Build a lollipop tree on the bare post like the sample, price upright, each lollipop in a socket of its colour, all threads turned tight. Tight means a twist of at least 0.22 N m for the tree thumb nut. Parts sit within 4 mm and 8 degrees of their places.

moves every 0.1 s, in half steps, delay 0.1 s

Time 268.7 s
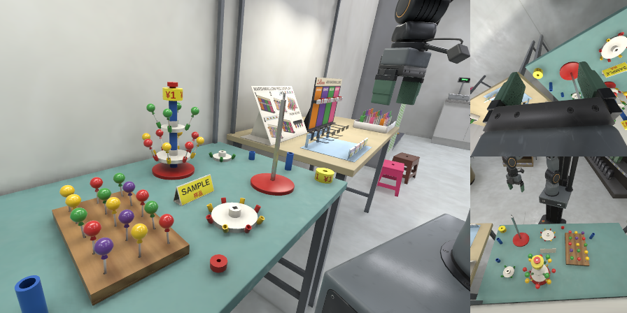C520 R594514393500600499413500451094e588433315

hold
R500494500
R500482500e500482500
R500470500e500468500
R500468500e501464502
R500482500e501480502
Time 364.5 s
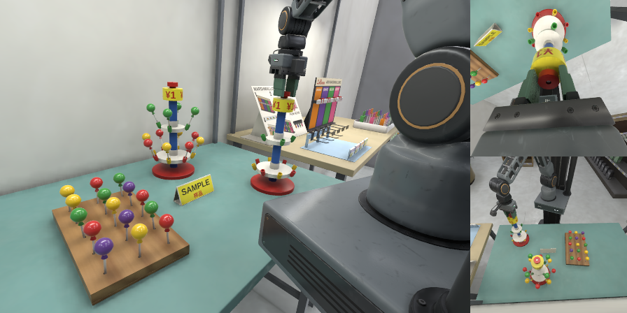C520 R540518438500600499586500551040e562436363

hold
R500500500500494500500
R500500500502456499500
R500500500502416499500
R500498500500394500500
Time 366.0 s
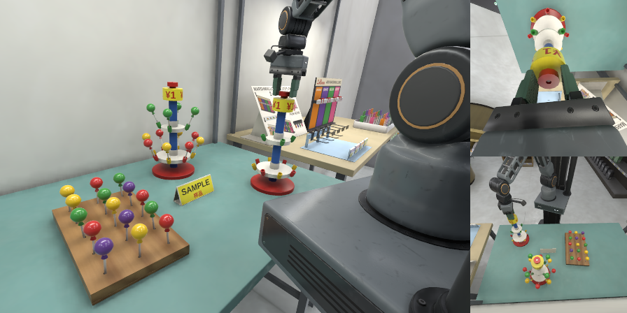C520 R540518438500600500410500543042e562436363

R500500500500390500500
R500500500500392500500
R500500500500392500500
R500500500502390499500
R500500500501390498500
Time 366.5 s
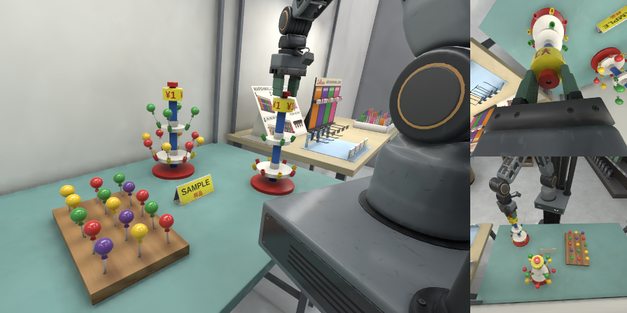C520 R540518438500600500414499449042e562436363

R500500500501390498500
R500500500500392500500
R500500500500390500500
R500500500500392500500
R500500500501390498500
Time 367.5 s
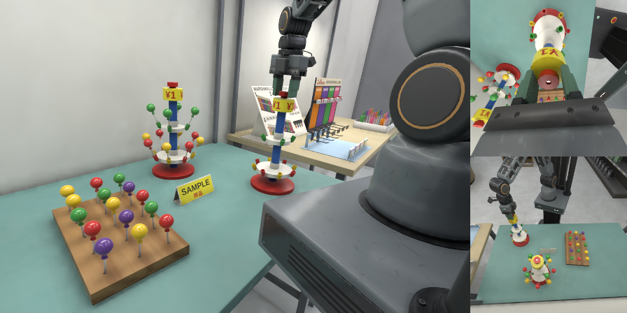C520 R540518438500600500580500440042e562436363

R500500500500434500500
hold
R500500500500496500500
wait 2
R500500500500502500460
R500500500500500500460
R500500500500500500460
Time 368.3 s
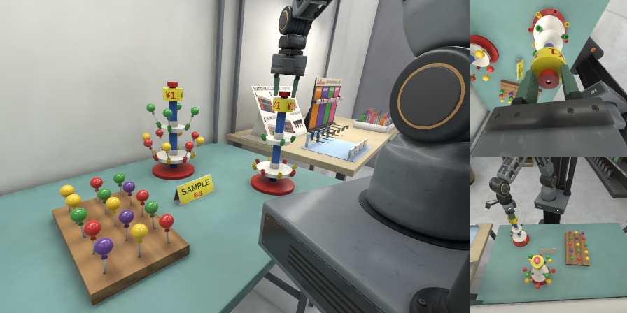C520 R540518438500600500597500476042e562436363

hold
hold
R500500500500500500468
hold
hold
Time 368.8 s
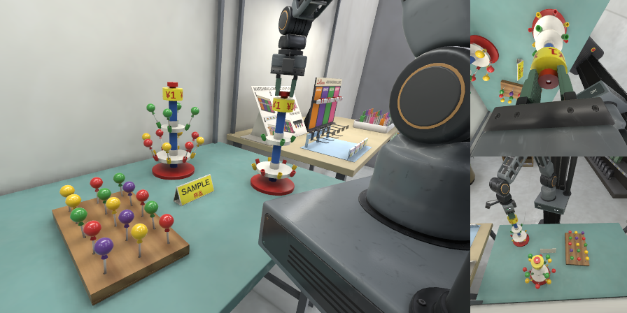C520 R540518438500600500597500476031e562436363

R500500500500508500500
R500500500500544500500
R500500500500584500500
R500500500500604500500
R500500500498608501500
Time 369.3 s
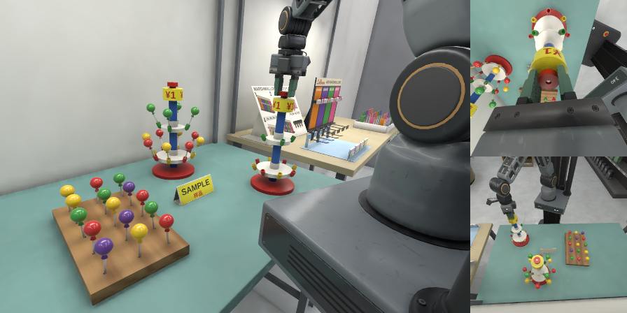C520 R540518438500600500580500440031e562436363

R500500500499608502500
R500500500499608502500
R500500500499612502500
R500500500499612502500
R500500500501610502500
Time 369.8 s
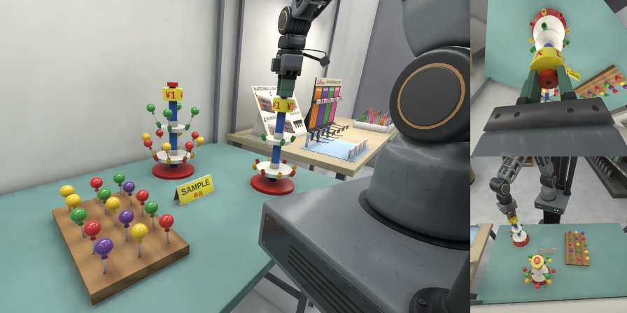C520 R540518438501600500484500401031e562436363

R500500500501608502500
R500500500501610502500
R500500500501610502500
R500500500501610502500
R500500500501610504500
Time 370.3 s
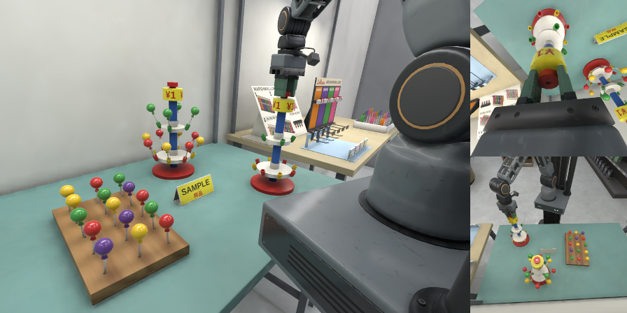C520 R540518438501600500414501449031e561436363

R500500500501610504500
R500500500501610502500
R500500500501608502500
R500500500501610502500
R500500500501610502500
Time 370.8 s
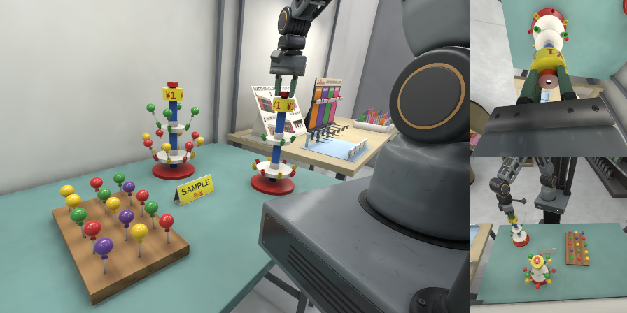C520 R540518438501600500410501543031e561436363

R501500502501610502500
R501500502501610502500
R500500500501608502500
R500500500502610501500
R500500500502610501500
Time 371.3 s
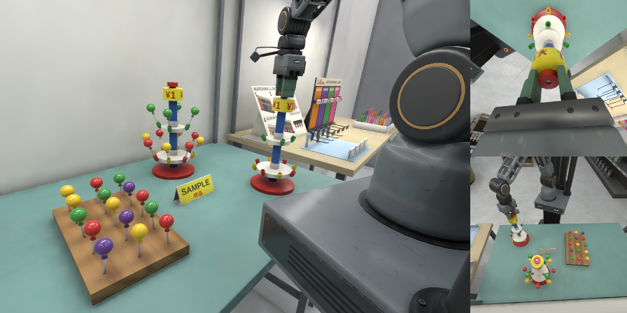C520 R540519438501600499485501599031e561436364

R501500502502610501500
R501500502502610501500
R501500502502612501500
R501500502502604501500
R501500502502566501500
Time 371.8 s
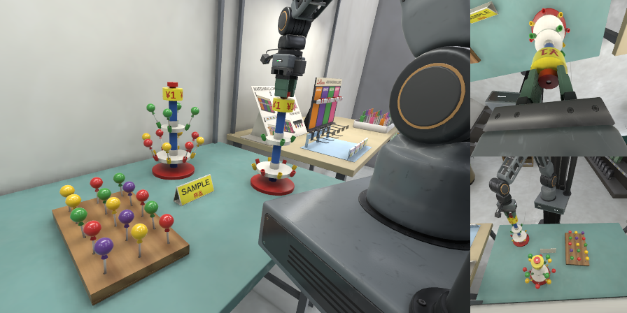C520 R540519438500600499575501566031e561436364

hold
hold
hold
R500500500502500499511
hold
hold
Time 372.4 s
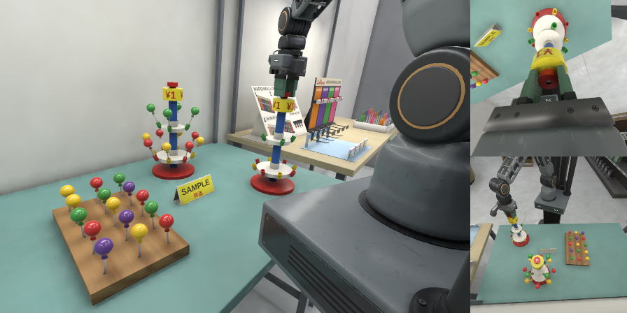C520 R540519438500600499586500551031e562436364

hold
hold
hold
R500500500500476500500
R500500500500434500500
R500500500500404500500
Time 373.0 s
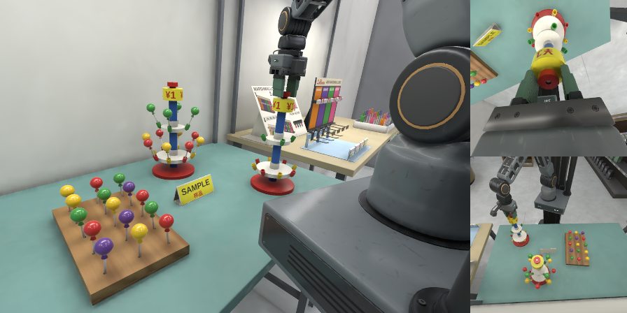C520 R540519438500600500583500556042e562436363

R500500500500392500500
R500500500500392500500
R500500500502390499500
R500500500502390499500
R500498500500390500500
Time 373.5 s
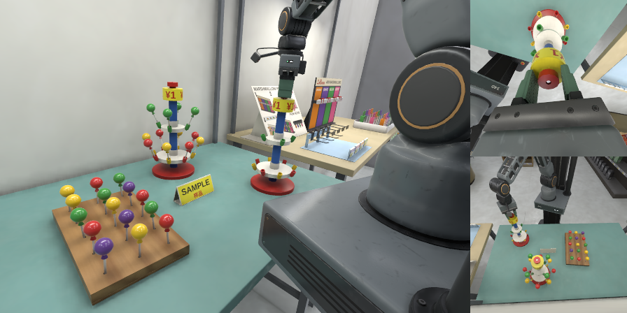C520 R540519438500600500506500600042e562436363

R500500500500390500500
R502500501500390500500
R502500499501390498500
R500500500501392498500
R498500501500390500500
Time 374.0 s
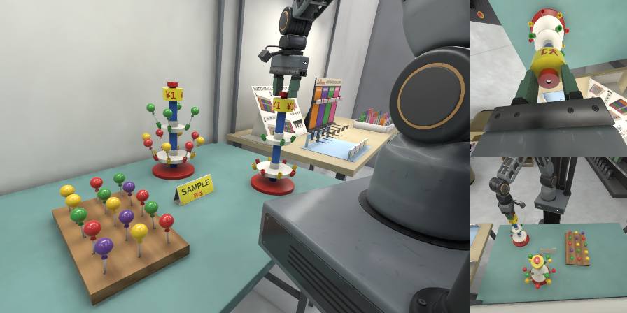C520 R540519438500600500420500560042e562436363

R500500500500390500500
R500500500500390500500
R500500500501392498500
R500500500501390498500
R500500500500388500500
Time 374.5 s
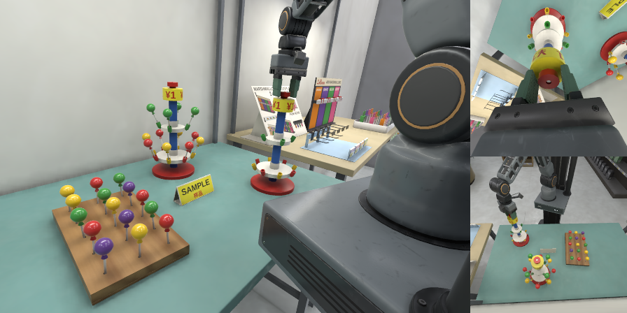C520 R540519438500600500405500468042e562436363

R500500500500390500500
R500500500500390500500
R500500500501390498500
R500498500501392498500
R500500500500392500500
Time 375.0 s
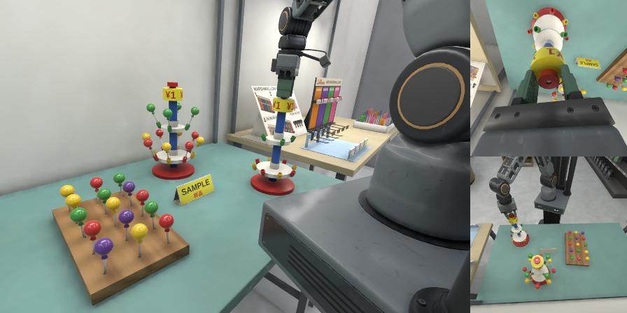C520 R540519438500600500476500403042e562436363

R500500500500392500500
R500500500500390500500
R500500500502392499500
R500500500502392499500
R502500499501390498500
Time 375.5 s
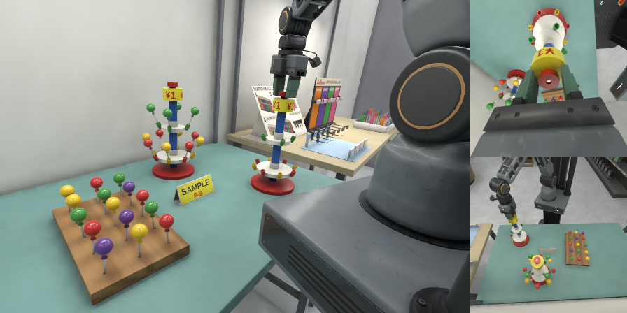C520 R540519438500600500566500425042e562436363

R500500500499414498500
R500500500500456500500
hold
R500500500500498500500
R500500500
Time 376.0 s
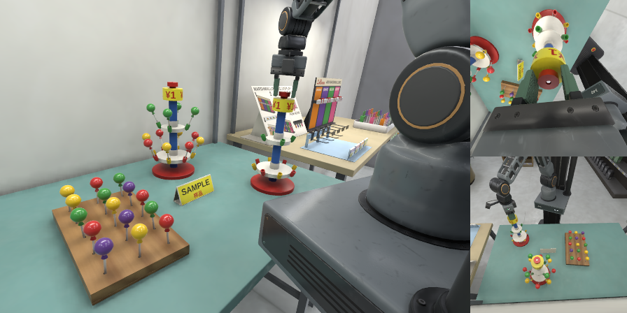C520 R540519438500600500597500475042e562436363

hold
R500500500500502500460
R500500500500502500460
R500500500500500500460
hold
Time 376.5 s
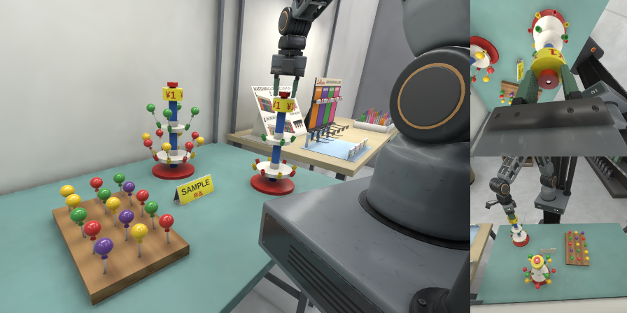C520 R540519438500600500597500475042e562436363

R500498500500500500465
hold
R500498500500524500500
R500500500500566500500
R500500500500596500500
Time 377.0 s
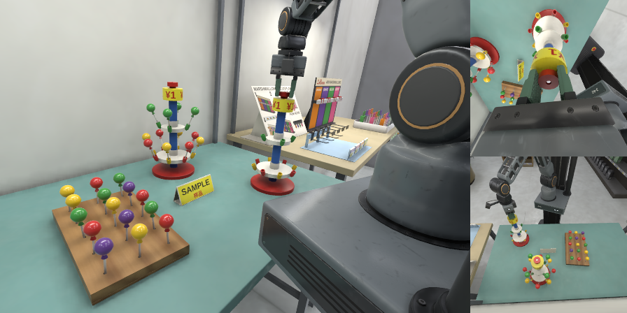C520 R540519438500600500593500463031e562436363

R500500500501606502500
R500500500501610502500
R500500500499608502500
R500500500501610502500
R500500500501610502500
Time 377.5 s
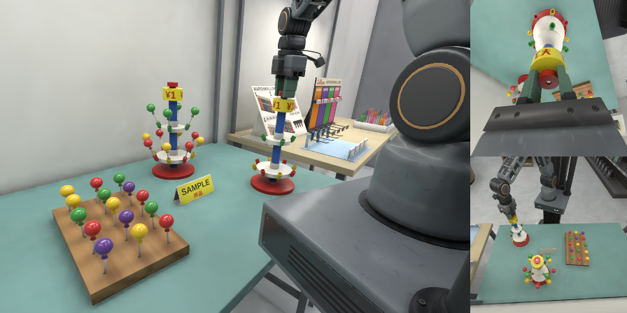C520 R540519438501600500533500406031e561436363

R500500500501610502500
R500500500501610502500
R500500500501608502500
R501500502501610502500
R501500502501610502500
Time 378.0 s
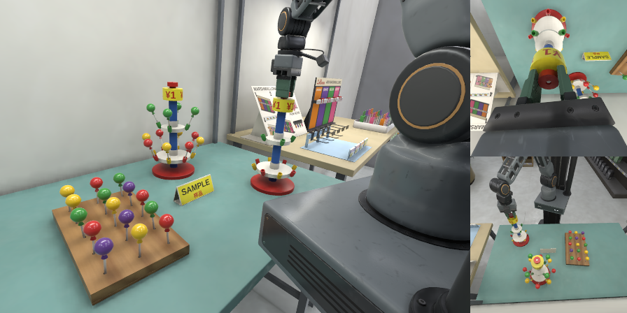C520 R540519438501600499441500420031e561436364

R501500502502610501500
R501500502502610501500
R501500502502610501500
R501500502502610501500
R501500502502608501500
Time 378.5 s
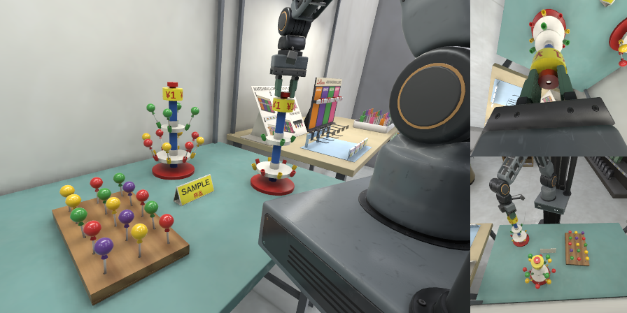C520 R540519438501600499400501506031e561436364

R501500502502608501500
R501500502502610501500
R501500502502610501500
R501500502502610501500
R501500502501608502500
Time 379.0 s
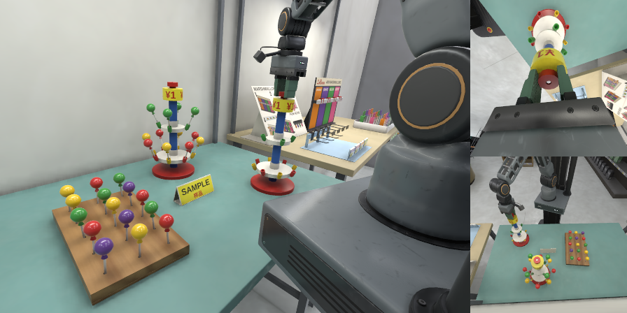C520 R540519438500600499449501586031e561436364

R501500502501610502500
R502500501502610501500
R502500501501610502500
R502500499501608502500
R500500500500608500500
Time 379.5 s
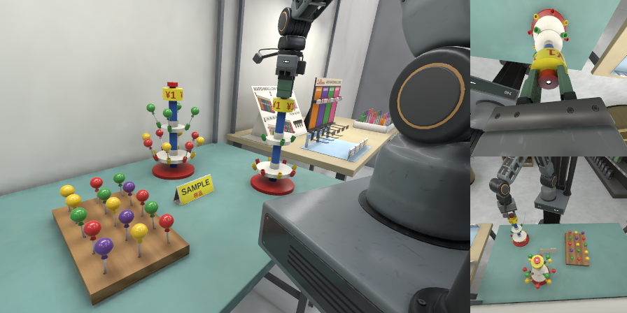C520 R540519438500600499551501586031e562436364

R500500500500588500500
R500498500500546500500
hold
hold
hold
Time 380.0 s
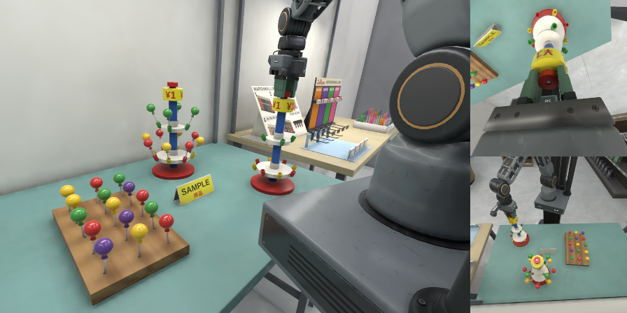C520 R540519438500600499586500551031e561436364

hold
hold
hold
R502496499
hold
hold
R502496499500500500511
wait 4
R498502501
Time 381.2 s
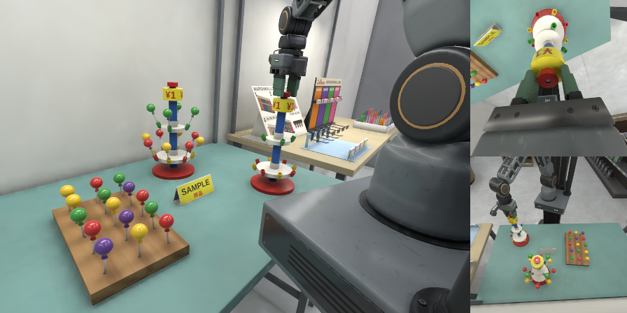C520 R540518438500600500586500551042e562436363

R500502500500478500500
R500500500502436499500
R500500500502404499500
R500500500500392500500
R500500500500390500500
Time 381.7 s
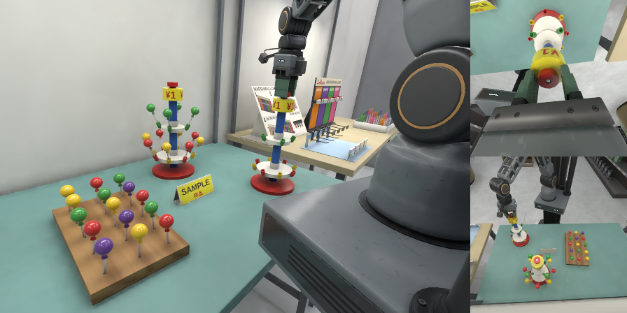C520 R540519438500600500551500586042e562436363

R500500500500392500500
R500500500500392500500
R500500500499390498500
R500500500501390498500
R500500500502392499500
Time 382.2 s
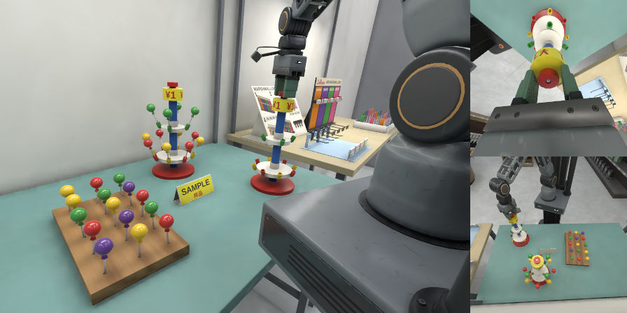C520 R540519438500600500458500591042e562436363

R500500500500390500500
R500500500500392500500
R500500500500392500500
R500500500500392500500
R500500500501388498500
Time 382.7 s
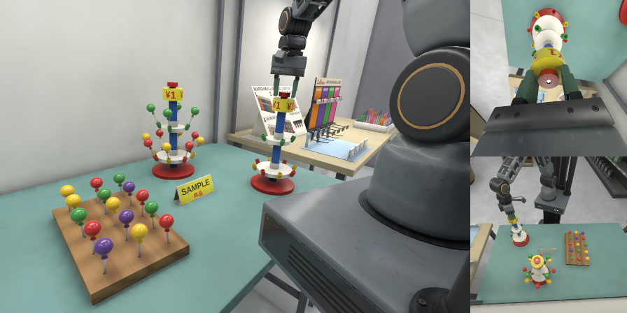C520 R540519438500600500400500506042e562436363

R500500500501388498500
R500498500500392500500
R500500500500390500500
R500500500500392500500
R500500500501392498500
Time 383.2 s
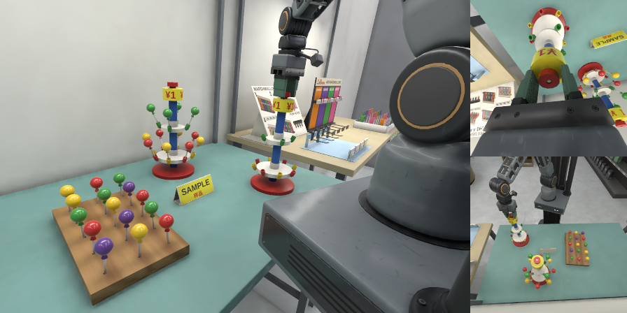C520 R540519438500600500433500426042e562436363

R500500500502414499500
R500500500500456500500
hold
hold
R500500500500500500500
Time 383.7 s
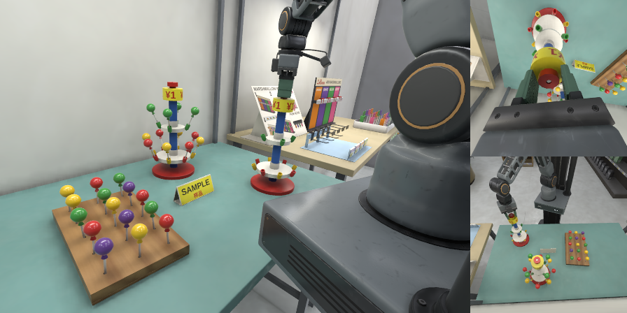C520 R540519438500600500476500403042e562436363

hold
hold
R500500500500500500460
R500500500500500500460
R500500500500500500460
hold
R500500500500500500461
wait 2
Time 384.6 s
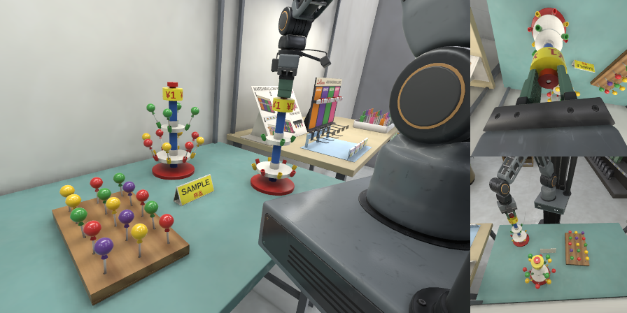C520 R540519438500600500476500403031e562436363

hold
R500500500500524500500
R500500500500566500500
R500500500500596500500
R500500500500606500500
R500500500500610500500
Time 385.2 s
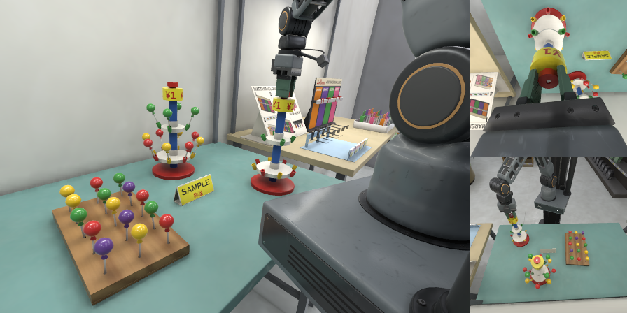C520 R540519438500600500433500426031e562436363

R500500500501610502500
R500500500499610502500
R500500500499610502500
R500500500499610502500
R500500500501608502500
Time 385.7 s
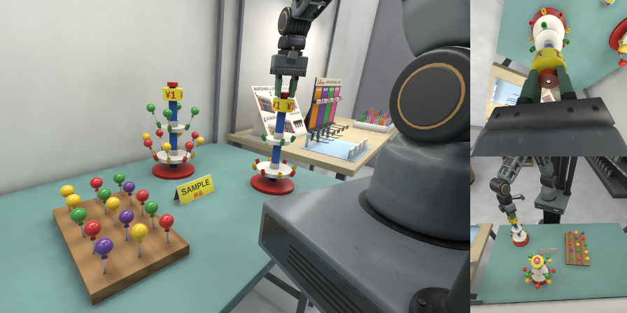C520 R540519438501600500400501505031e561436363

R500500500501610502500
R500500500501610504500
R500500500501596504500
R500500500501574504500
R500500500501558502500
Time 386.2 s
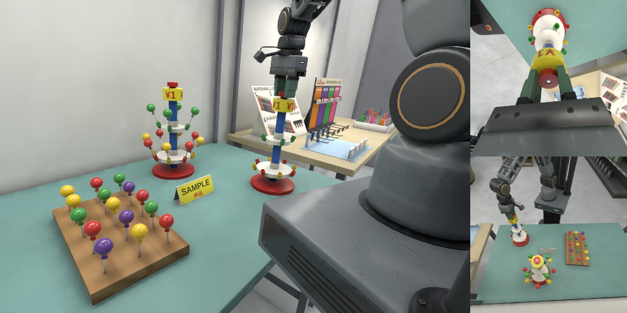C520 R540519438501600499451501587031e561436363

R500500500501552502500
R500500500501552502500
R500500500501552502500
R500500500502552501500
R500500500502554501500
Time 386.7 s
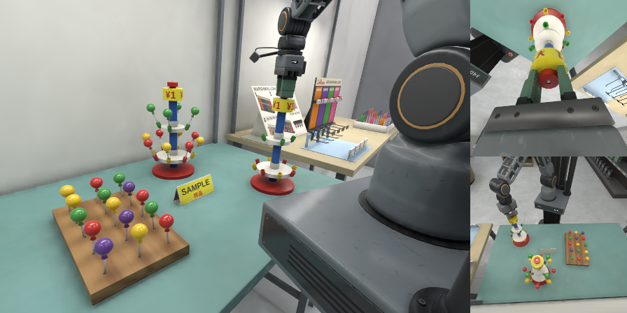C520 R540519438501600499496501600031e561436364

R500500500501546502500
R500500500500488500500
hold
hold
hold
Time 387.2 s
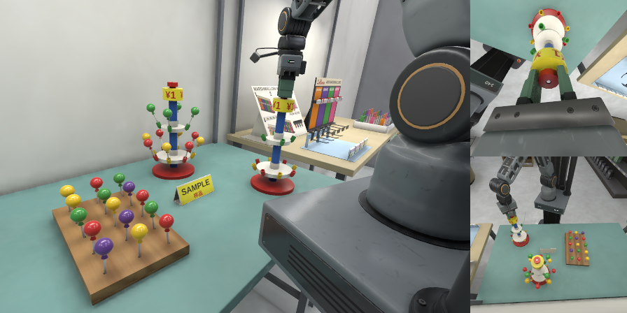C520 R540519438500600499506501600031e561436364

hold
R500500500500512500500
R500500500500522500500
R500500500500520500500
hold
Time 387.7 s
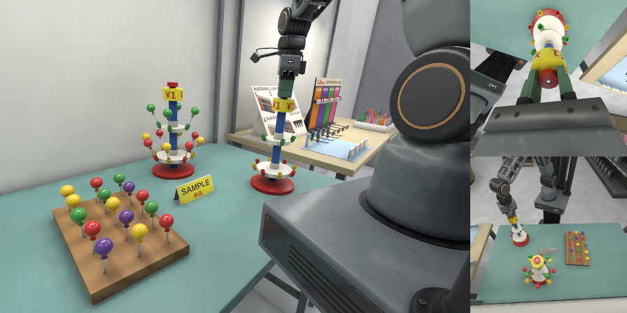C520 R540519438500600499514501599031e561436364

hold
hold
hold
R500500500500502500513
hold
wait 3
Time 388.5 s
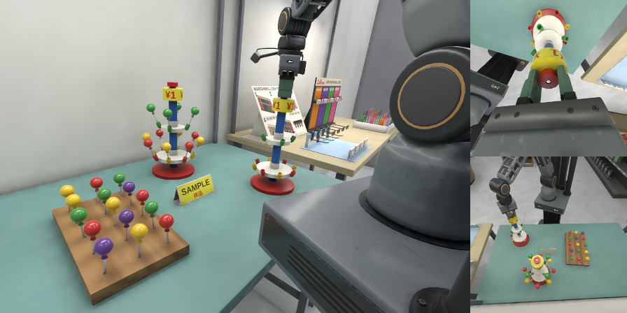C520 R540519438500600499515501599035e561436364

hold
R500488500
R500470500
R490458484499498498500
R468456459496492499500
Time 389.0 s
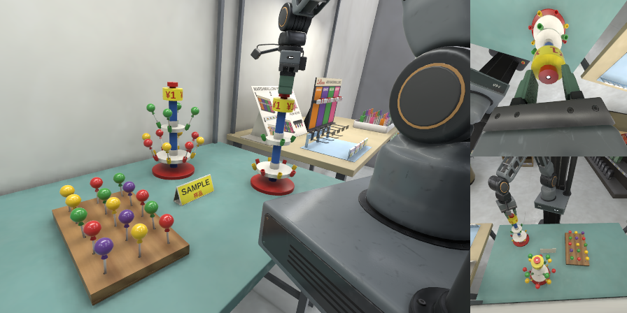C520 R539514437501600499516501599044e562435361

R448472435493484498500
R434492422493480498500
R430514417493478498500
R428528416495476497500
R430538417495478497500
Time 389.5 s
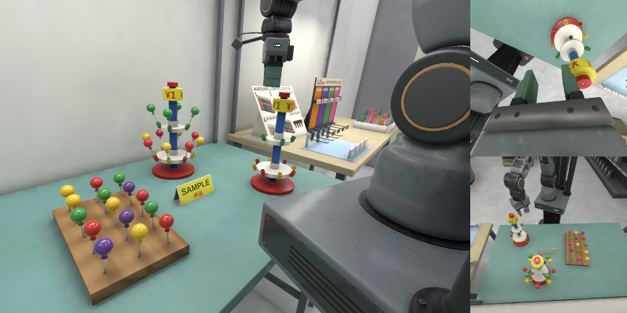C520 R525512420503600495501505600044e560432353

R429548419494478500500
R434554424494480500500
R437562428494480500500
R440566429494482500500
R442568430492484500500
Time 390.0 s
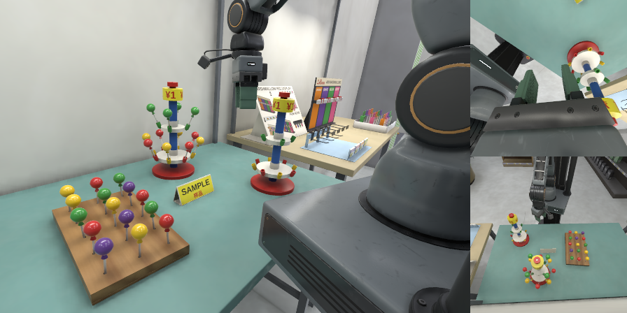C520 R508526400507599491481510598044e553432349

R444570428492484500500
R443570426492482500500
R445568426492482500500
R444566422492482500500
R444564422492480500500
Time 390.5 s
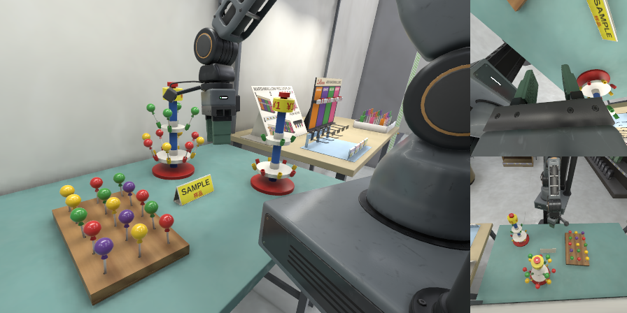C520 R492545378510598485465517592044e538438351

R442558422492480500500
R440558421494480500500
R438556421494480502500
R444552430497480503500
R454546442497484503500
